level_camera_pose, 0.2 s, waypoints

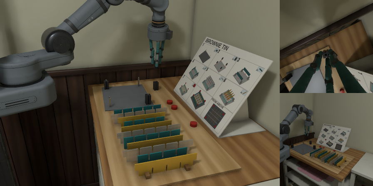R 86 351 1184, 0 98 21, 85 -11 52, 26. Base. Camera 470, 0 41 91, 100 0 0
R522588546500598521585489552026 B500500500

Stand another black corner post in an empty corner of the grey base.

R512588537497598520582491557016
